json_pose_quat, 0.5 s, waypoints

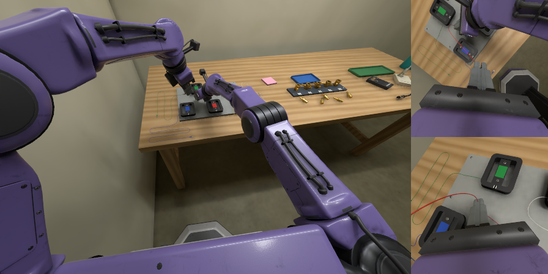R 797 -43 46, 60 40 -69, 55 -83 0, 0. L 612 -1 213, 33 -21 -92, -84 -50 -19, 3. Camera 125 -10 536, 61 -8 -79, -12 -99 0
{"right": {"position": [0.797, -0.043, 0.046], "rotation": [0.116, -0.880, -0.266, -0.376], "gripper": 0.000}, "left": {"position": [0.612, -0.001, 0.213], "rotation": [0.006, 0.844, -0.499, 0.196], "gripper": 0.003}}

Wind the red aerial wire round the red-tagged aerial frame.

{"right": {"position": [0.741, -0.044, 0.046], "rotation": [0.114, -0.876, -0.396, -0.249]}, "left": {"position": [0.553, -0.005, 0.211], "rotation": [-0.024, 0.811, -0.570, 0.130], "gripper": 0.000}}
